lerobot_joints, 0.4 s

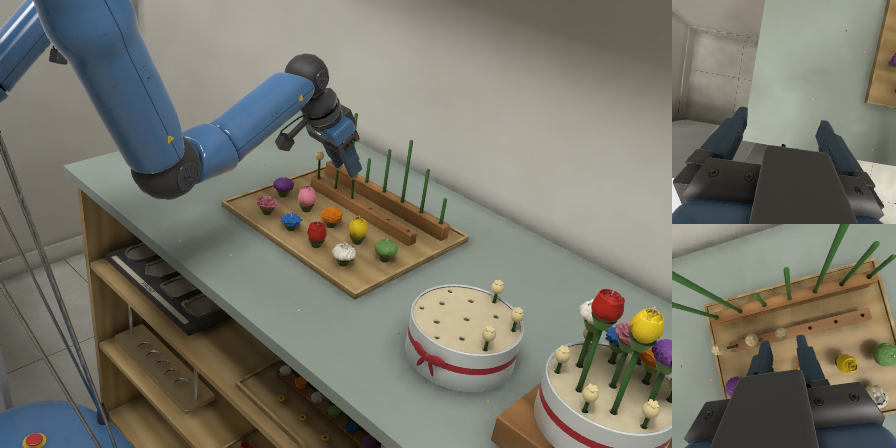R joints -8 16 91 -7 -78 14, 638 -161 116, 50 -5 -87, -10 -100 0, 34. L joints 4 -12 141 0 -105 -6, 400 238 194, 41 3 -91, -2 -100 -4, 94. Torso joints 705. Base. Camera -297 -1005 739, 63 58 -52, 71 -70 8
{"right_j1.pos": -8.4, "right_j2.pos": 16.3, "right_j3.pos": 90.9, "right_j4.pos": -7.3, "right_j5.pos": -78.1, "right_j6.pos": 13.6, "right_grip.pos": 36, "left_j1.pos": 3.9, "left_j2.pos": -12.2, "left_j3.pos": 141.3, "left_j4.pos": -0.2, "left_j5.pos": -105.0, "left_j6.pos": -5.6, "left_grip.pos": 100, "t1.pos": 704.6, "forward.pos": 0.0, "left.pos": 0.0, "turn_left.pos": 0.0}

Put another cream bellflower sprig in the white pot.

{"right_j1.pos": -7.9, "right_j2.pos": 19.0, "right_j3.pos": 82.2, "right_j4.pos": -7.2, "right_j5.pos": -72.1, "right_j6.pos": 13.9, "right_grip.pos": 36, "left_j1.pos": 3.9, "left_j2.pos": -12.2, "left_j3.pos": 141.3, "left_j4.pos": -0.2, "left_j5.pos": -105.0, "left_j6.pos": -5.6, "left_grip.pos": 100, "t1.pos": 704.6, "forward.pos": -0.1, "left.pos": -0.1, "turn_left.pos": 0.0}
